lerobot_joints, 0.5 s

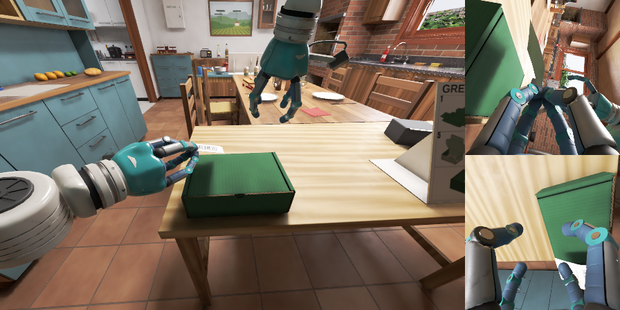R joints 82 33 -73 91 75 -80 -52, 512 -61 993, 24 8 -97, -58 81 -7, 66, tips 0 -40 123, 40 0 123, 0 40 123, -39 0 123. L joints 44 52 -90 126 -48 -56 -21, 417 102 935, 83 -54 -15, 52 63 58, 0, tips 0 6 122, 7 0 124, 0 -7 123, -6 0 123. Torso joints 493. Base. Head 3 35. Camera 164 5 1104, 82 5 -57, 6 -100 0
{"right_j1.pos": 82.2, "right_j2.pos": 33.5, "right_j3.pos": -72.6, "right_j4.pos": 90.7, "right_j5.pos": 75.1, "right_j6.pos": -80.0, "right_j7.pos": -52.1, "right_grip.pos": 52, "right_thumb_x.pos": 0.0, "right_thumb_y.pos": -39.6, "right_thumb_z.pos": 122.9, "right_index_x.pos": 39.7, "right_index_y.pos": 0.0, "right_index_z.pos": 123.3, "right_middle_x.pos": 0.0, "right_middle_y.pos": 39.6, "right_middle_z.pos": 123.1, "right_ring_x.pos": -39.3, "right_ring_y.pos": 0.0, "right_ring_z.pos": 123.4, "left_j1.pos": 44.1, "left_j2.pos": 52.4, "left_j3.pos": -90.4, "left_j4.pos": 125.8, "left_j5.pos": -47.6, "left_j6.pos": -56.4, "left_j7.pos": -21.1, "left_grip.pos": 0, "left_thumb_x.pos": 0.0, "left_thumb_y.pos": 5.9, "left_thumb_z.pos": 122.5, "left_index_x.pos": 6.6, "left_index_y.pos": 0.0, "left_index_z.pos": 123.7, "left_middle_x.pos": 0.0, "left_middle_y.pos": -7.4, "left_middle_z.pos": 122.5, "left_ring_x.pos": -6.2, "left_ring_y.pos": 0.0, "left_ring_z.pos": 123.5, "t1.pos": 492.7, "forward.pos": 0.0, "left.pos": 0.0, "turn_left.pos": 0.0, "pan.pos": 3.2, "tilt.pos": 34.8}

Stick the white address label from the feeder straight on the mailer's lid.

{"right_j1.pos": 85.4, "right_j2.pos": 19.3, "right_j3.pos": -76.4, "right_j4.pos": 72.1, "right_j5.pos": 75.4, "right_j6.pos": -78.9, "right_j7.pos": -70.9, "right_grip.pos": 52, "right_thumb_x.pos": 0.0, "right_thumb_y.pos": -39.8, "right_thumb_z.pos": 122.8, "right_index_x.pos": 39.5, "right_index_y.pos": 0.0, "right_index_z.pos": 123.6, "right_middle_x.pos": 0.0, "right_middle_y.pos": 39.2, "right_middle_z.pos": 123.0, "right_ring_x.pos": -39.3, "right_ring_y.pos": 0.0, "right_ring_z.pos": 122.5, "left_j1.pos": 49.7, "left_j2.pos": 40.2, "left_j3.pos": -90.7, "left_j4.pos": 117.1, "left_j5.pos": -42.0, "left_j6.pos": -50.5, "left_j7.pos": -22.0, "left_grip.pos": 0, "left_thumb_x.pos": 0.0, "left_thumb_y.pos": -9.0, "left_thumb_z.pos": 112.9, "left_index_x.pos": -9.4, "left_index_y.pos": 0.0, "left_index_z.pos": 113.7, "left_middle_x.pos": 1.0, "left_middle_y.pos": 3.7, "left_middle_z.pos": 116.4, "left_ring_x.pos": 12.8, "left_ring_y.pos": 0.0, "left_ring_z.pos": 111.5, "t1.pos": 492.2, "forward.pos": 0.2, "left.pos": 0.0, "turn_left.pos": 0.0, "pan.pos": 3.3, "tilt.pos": 34.7}
